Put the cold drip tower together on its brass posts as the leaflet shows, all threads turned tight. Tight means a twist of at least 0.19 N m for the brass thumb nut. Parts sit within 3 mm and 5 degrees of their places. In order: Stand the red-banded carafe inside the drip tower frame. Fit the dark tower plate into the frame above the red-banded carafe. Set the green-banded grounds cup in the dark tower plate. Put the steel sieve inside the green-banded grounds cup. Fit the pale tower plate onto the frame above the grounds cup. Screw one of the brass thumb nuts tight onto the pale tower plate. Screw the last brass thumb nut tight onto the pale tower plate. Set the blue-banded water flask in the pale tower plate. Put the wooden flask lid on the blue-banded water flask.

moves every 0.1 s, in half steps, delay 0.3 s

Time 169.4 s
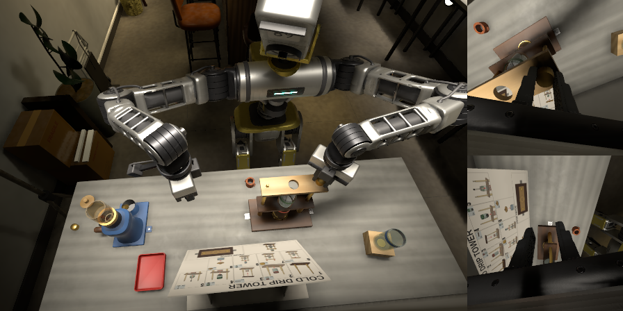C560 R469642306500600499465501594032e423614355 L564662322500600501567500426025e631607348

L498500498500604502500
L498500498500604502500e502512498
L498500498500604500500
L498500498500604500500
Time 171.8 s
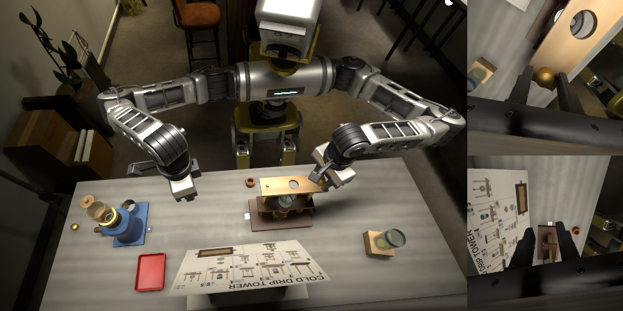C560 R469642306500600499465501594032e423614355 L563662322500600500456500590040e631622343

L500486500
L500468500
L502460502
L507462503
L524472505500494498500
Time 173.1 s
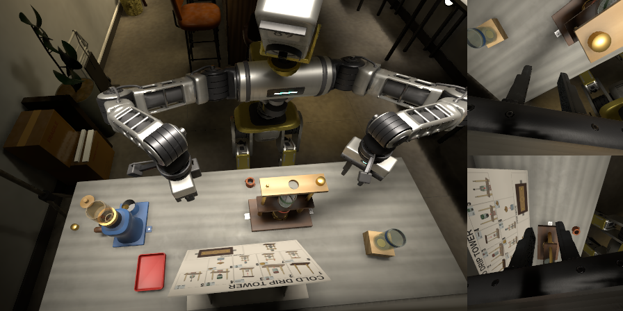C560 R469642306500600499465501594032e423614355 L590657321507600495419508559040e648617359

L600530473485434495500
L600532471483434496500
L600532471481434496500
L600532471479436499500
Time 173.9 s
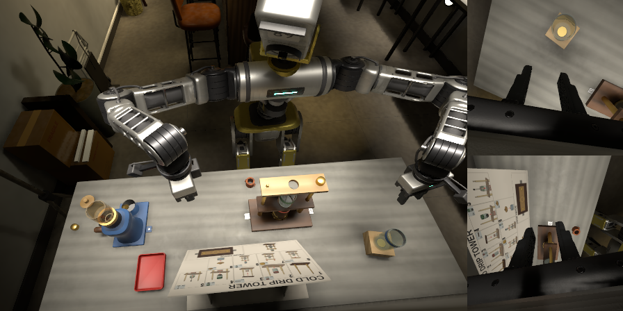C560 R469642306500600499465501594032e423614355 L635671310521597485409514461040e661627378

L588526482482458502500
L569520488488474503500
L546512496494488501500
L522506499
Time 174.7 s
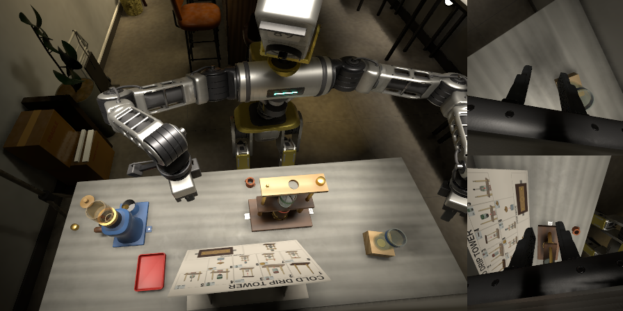C560 R469642306500600499465501594032e423614355 L663679304527594479437501423040e664631385

B499500503
B498500510
B496500519
B493500528
R502500500 L500500502 B491500536
L501500504 B490500543
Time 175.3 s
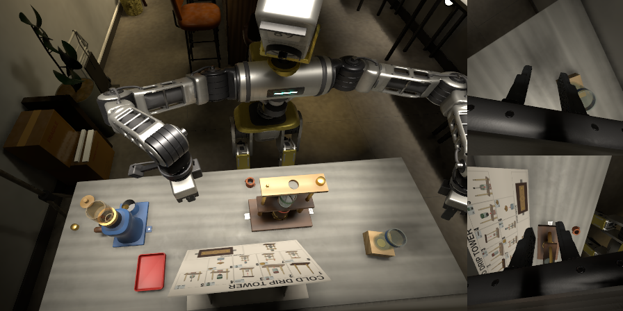C560 R471642306500600499463501593032e424614353 L665679307527594479438501421040e665631390

B488499550
L502500502 B487499557
B485499563
B484499568
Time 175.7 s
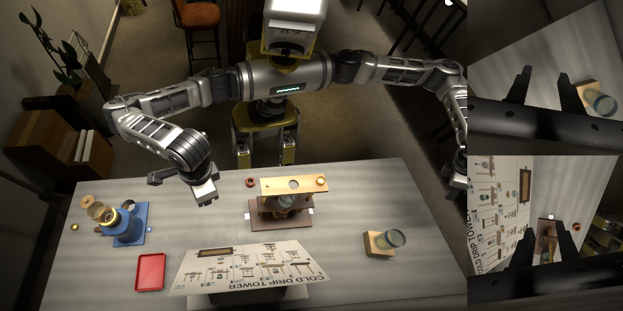C560 R484642303501600499452501588032e433614343 L676679327529594483448501415040e666631411

R502500500 B483499572
B483499576
B482499579
B481498581
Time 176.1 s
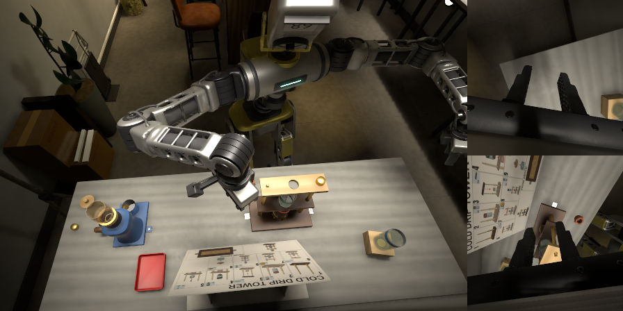C560 R505642301501600500436501577032e448614330 L689679363532594489465501406040e663631445

R500498502 B480498582
B481498582
B481499581
L500500500 B482499579
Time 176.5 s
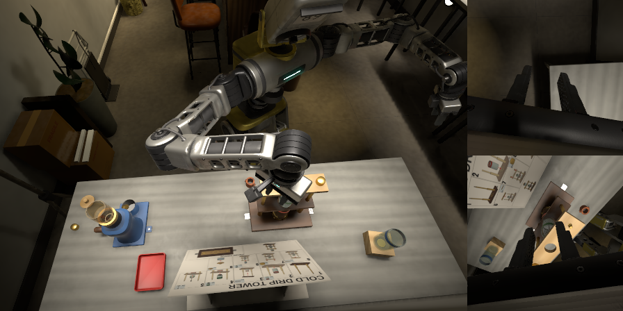C560 R532642305501600500419501559032e469614319 L695679409534594497489501401040e649631483

B482499576
B483499573
B484499568
B486499563
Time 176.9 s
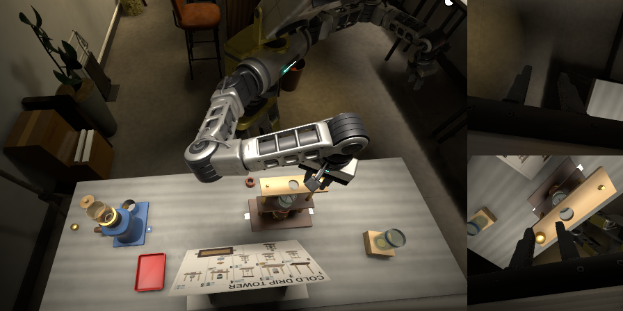C560 R557642315501600500407501538032e492614313 L689679456534594505514501401040e628631516

B487499557
R500502498 B488499551
R498500498 L500500498 B489500544
R498500498 B492500536
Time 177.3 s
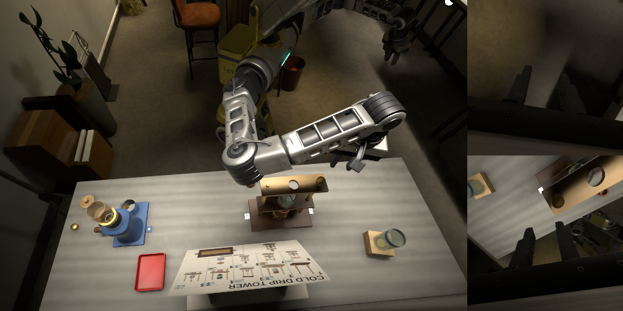C560 R575642328501600500402501518032e512614313 L676679492532594512533500406040e605631538

L502500498 B494500528
B495500520
L502500498 B497500511
R498500498 B498500501
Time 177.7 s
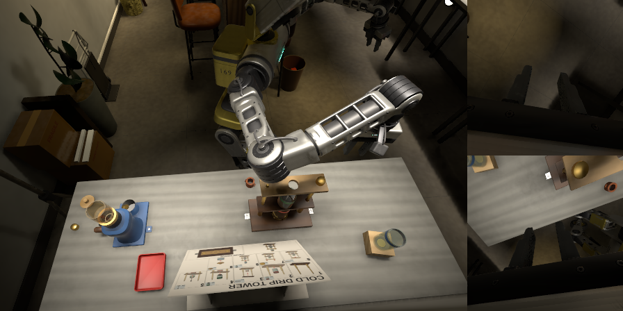C560 R585642338501600500400501506032e522614315 L665679514530594516545500411040e590631549

B493500489
B484500476
L498498498 B473501463
R494498499 B465501451
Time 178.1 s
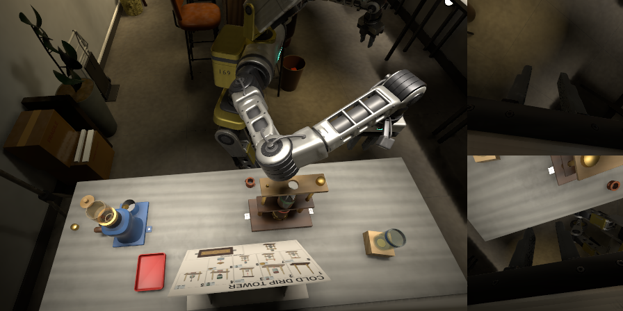C560 R586642340501600500400501503032e521614315 L662679517530594516547501412040e587631550

L500498498 B458502440
B453503433
B450504428
R498498502 L498500500 B449504427
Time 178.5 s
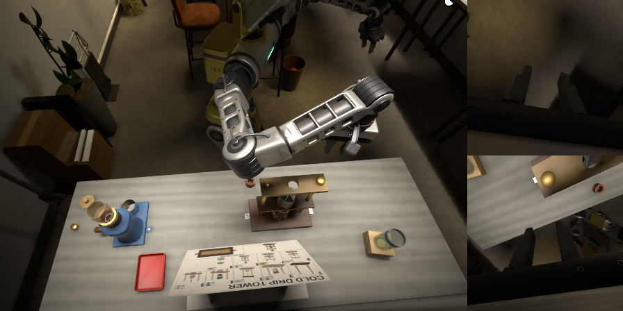C560 R560642335501600500401501516032e489614320 L659679502531594513536501407040e589631543

B450503428
R500500500 B453503432
B458503438
B464502447
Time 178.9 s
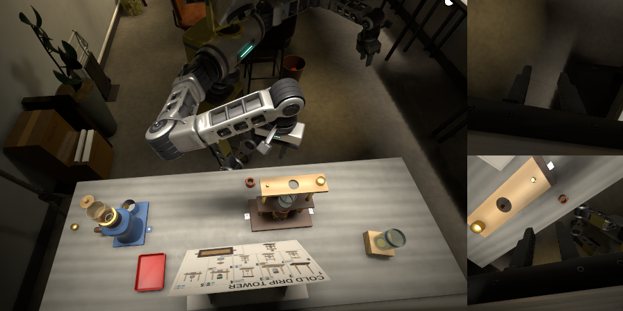C560 R515642336501600500407501537032e443614337 L647679477534594506515501401040e589631532

L502502502 B472501459
B481500472
R504502499 L502502502 B490500486
R506502499 L503502503 B500500493
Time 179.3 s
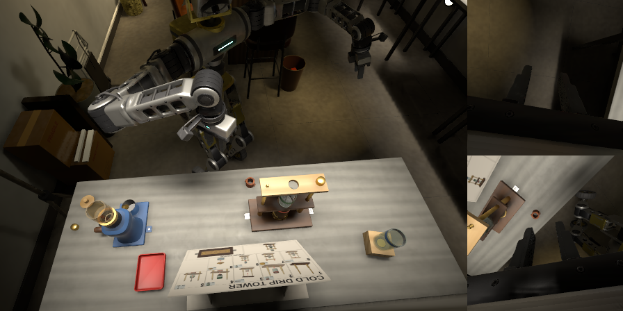C560 R480642344501600500415501553032e411614356 L635679459534594500497501400040e587631524

R506500499 B510500488
B520500475
R499502496 L501500494 B528499462
L501500494500500500500 B536498450
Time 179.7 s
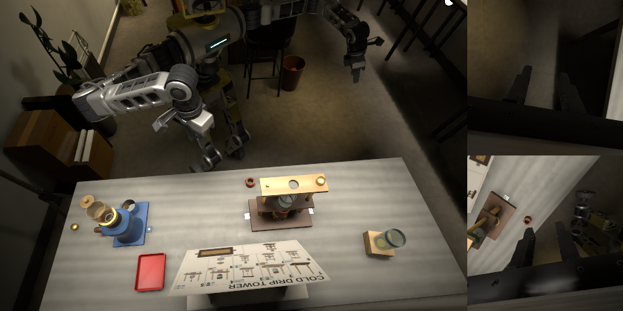C560 R472642346501600499418501557032e406614359 L632679455534594498492501400040e588631521

R498502498 B542497441
B548497434
L500500498 B552497429
B554497425
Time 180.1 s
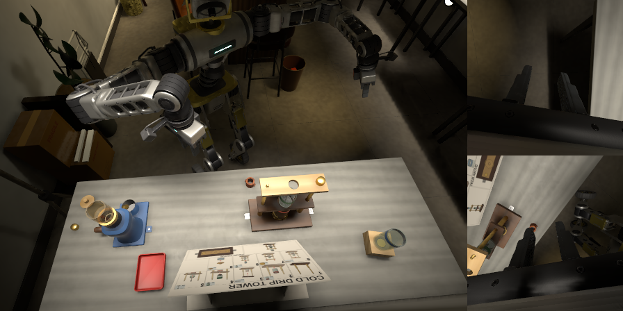C560 R464642335501600499425501567032e399614356 L637679422533594493480500402040e603631490

L500500498 B555496424
R498500500 B554496426
B551496430
B547497435
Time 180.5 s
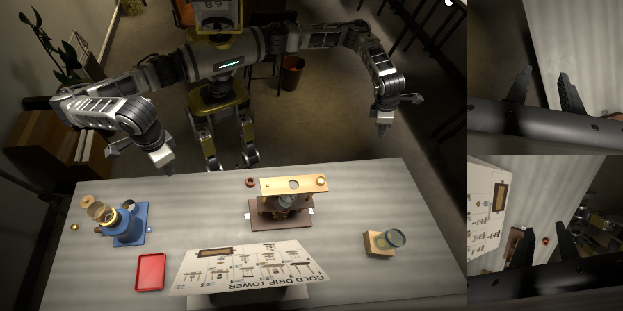C560 R448642320501600499442501581032e389614355 L635679367531594486459500409040e617631440

B542498442
B535498452
L501500504 B526499464
R500498502 B517499476
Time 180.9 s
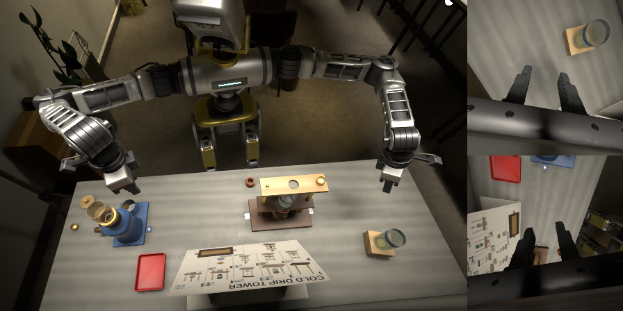C560 R427642308501600499462501592032e379615356 L620679311527594480439501421040e619631393

B508500488
R504498501 L503498503
hold
hold
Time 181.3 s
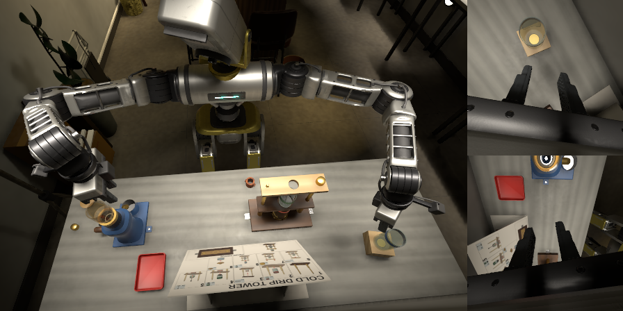C560 R419642305501600499469501595032e375614356 L612679293526594478433501426040e618631374

R498502498
hold
hold
R487508497500500500524
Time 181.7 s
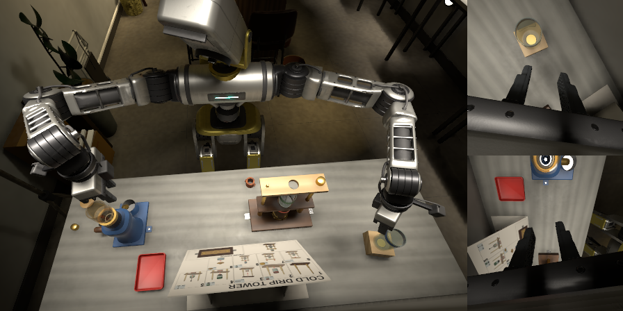C560 R419642306500600499469501595032e375614356 L612679294526594477433500426040e618631375

R469518491
R445528486
R428536482
R416540482
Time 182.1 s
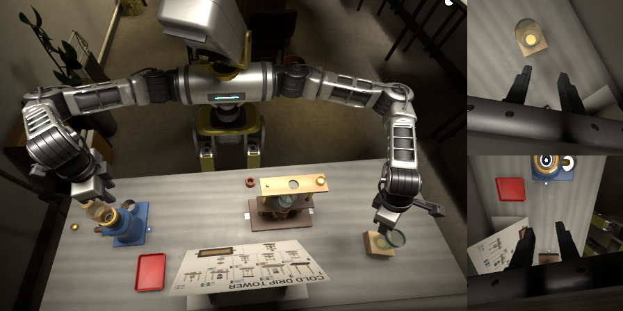C560 R417643305500600499469501595054e374616357 L612679294526594477433500426040e618631375

R408542484
R409546486500498500500
R411550489
R415556495
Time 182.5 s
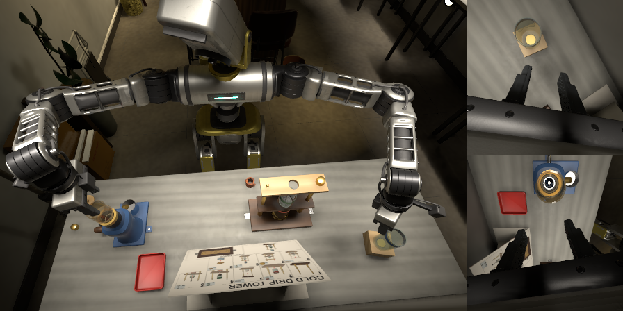C560 R401651301501600500469501595056e370621363 L612679294526594477433500426040e618631375

R418560498
R422566501
R425570505498498502500
R430572506
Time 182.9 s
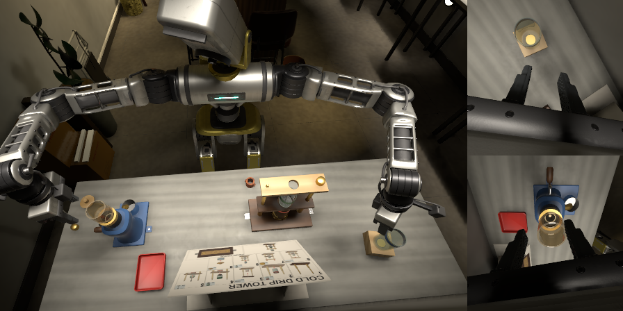C560 R382663299501600500468501595056e367626369 L612679294526594477433500426040e618631375

R432576507
R436578508
R439580510
R441582509500498500500
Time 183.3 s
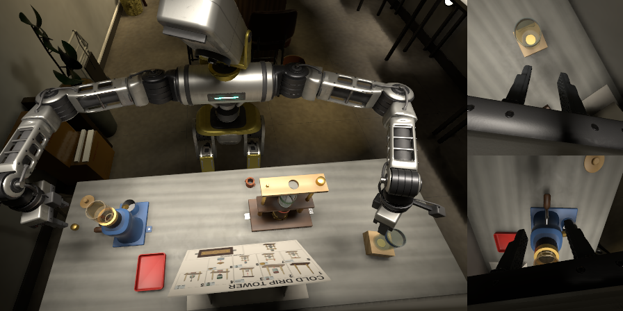C560 R366678301500600499467501595056e365630373 L612679294526594477433500426040e618631375

R443584511
R445584511e503508485
R447584512
R453580511
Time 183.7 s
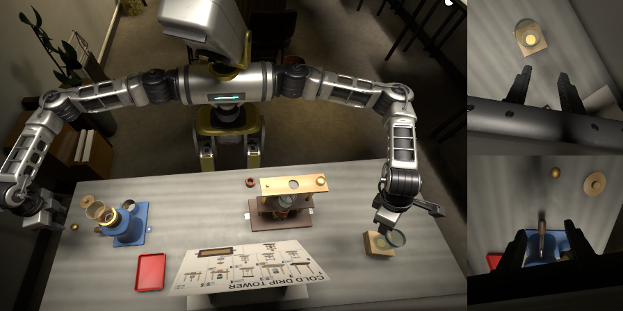C560 R352696303501600500467500594056e365633373 L612679294526594477433500426040e618631375

R459574509
R469554507
R481534506500500502500
R492516502
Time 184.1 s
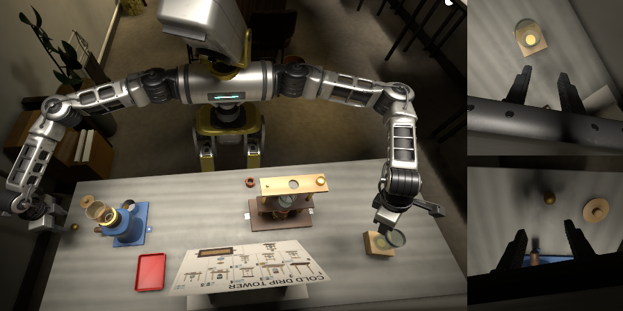C560 R340716306501600500466500594056e367637368 L612679294526594477433500426040e618630375

hold
hold
hold
R500514500
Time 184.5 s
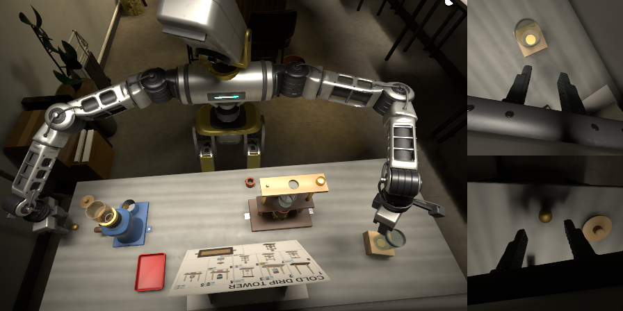C560 R337721306500600500466500594056e368639366 L612679294526594477433500426040e618630375

R498530500
R498544502
R498548500
R500542500500498500500
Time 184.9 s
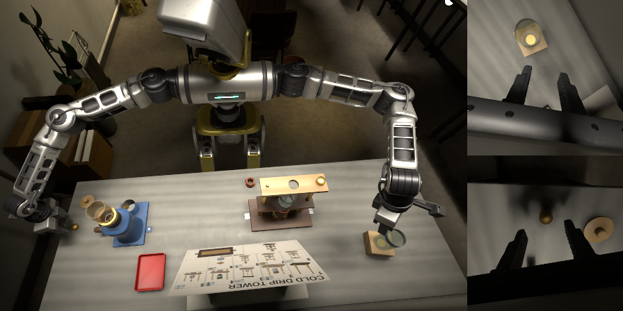C560 R337724306500600500466500594056e369640365 L612679294526594477433500426040e618630375

R500532500
R500524500
R500520500
hold
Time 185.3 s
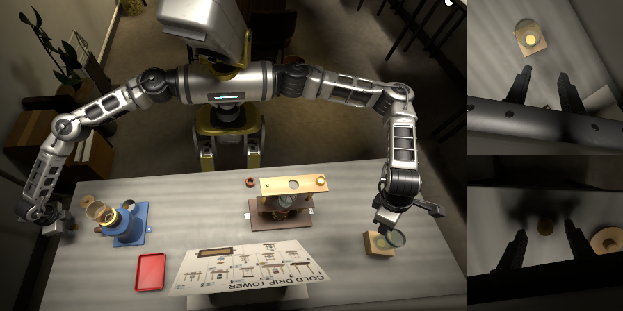C560 R337733306500600500466500594056e371645361 L612679294526594477433500426040e618630375

hold
R500500500
hold
hold
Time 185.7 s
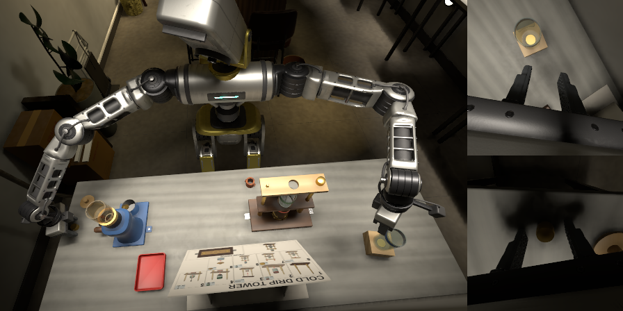C560 R337736306500600500466500594056e372647360 L612679294526594477433500426040e618630375

hold
R500500500500500500460
R500500500500500500460
R500500500500500500462
hold
R500490500
R500474500
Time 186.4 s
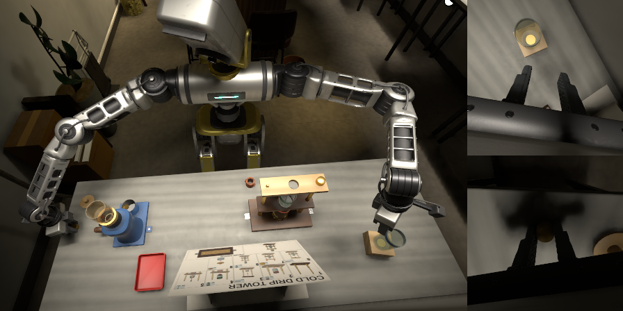C560 R337736306500600500466500594025e372647360 L612679294526594477433500426040e618630375

R506454507
R519438518
R533426529
R550420538
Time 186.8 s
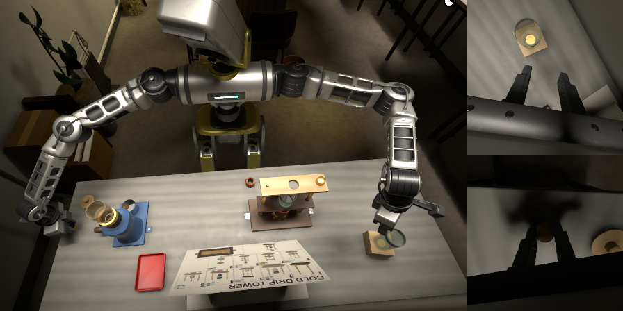C560 R338729307500600500466500594025e370643363 L612679294526594477433501426040e618630375

R561418541
R565420543
R571422539e492492572
R576426538e495500561
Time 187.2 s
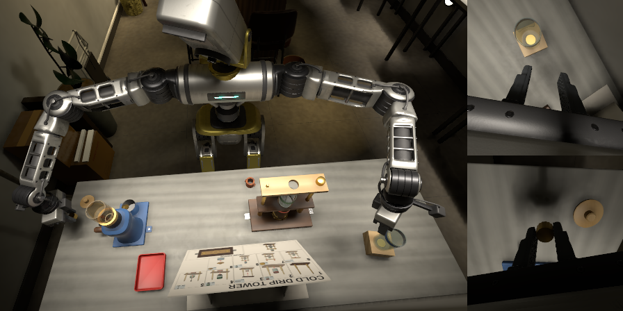C560 R348714315499600500466500594025e363634381 L612679294526594477433500426040e618630375

R580428535e499506549 Le502504500
R581430533
R587434531
R591438528
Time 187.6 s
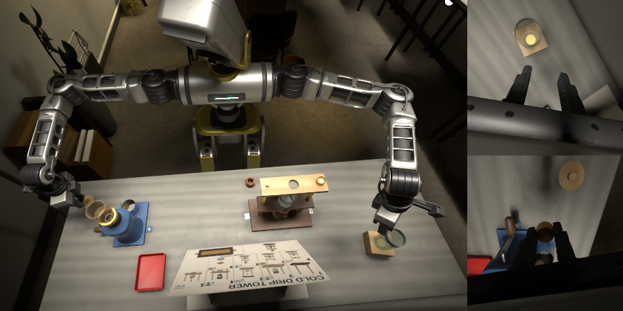C560 R363697323499600499466500594025e362634395 L612679294526594477433500426040e618631375

R594440526
R595444521
R599446518
R602450516
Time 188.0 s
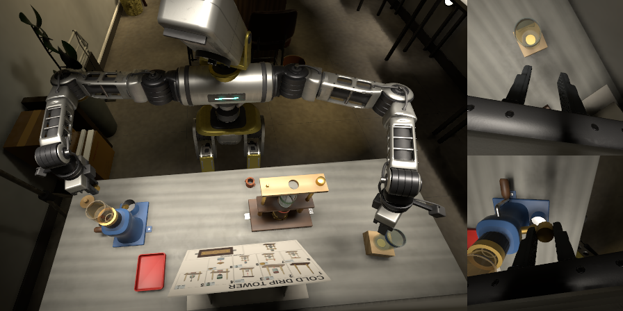C560 R383683329499600499466500594025e362634398 L612679294526594477433500426040e618631375

R603452511
R605456509
R606458506e513474415
R608460504e522462407
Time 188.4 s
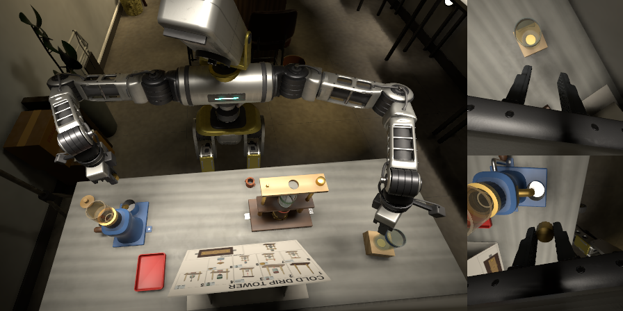C560 R404672333499600499466500594025e362632389 L612679294526594477433500426040e618631375

R609464500
R608468496
R609470493
R609470493
